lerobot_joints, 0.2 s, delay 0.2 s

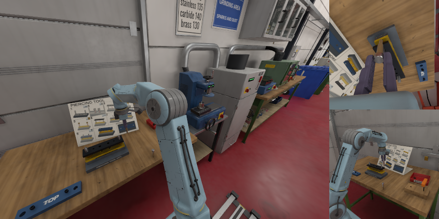R joints 14 24 27 84 -38 89 -90, 571 34 202, 1 -1 -100, -98 22 -1, 17. Torso joints 450. Base. Camera 16 134 585, 73 -49 -48, -56 -83 0
{"j1.pos": 14.3, "j2.pos": 23.7, "j3.pos": 26.9, "j4.pos": 83.5, "j5.pos": -37.8, "j6.pos": 89.2, "j7.pos": -90.1, "grip.pos": 23, "t1.pos": 449.8, "forward.pos": 0.0, "left.pos": 0.0, "turn_left.pos": 0.0}

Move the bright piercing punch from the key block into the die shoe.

{"j1.pos": 3.3, "j2.pos": 27.8, "j3.pos": 28.8, "j4.pos": 74.2, "j5.pos": -43.1, "j6.pos": 96.8, "j7.pos": -89.9, "grip.pos": 0, "t1.pos": 449.8, "forward.pos": 0.0, "left.pos": 0.0, "turn_left.pos": 0.0}
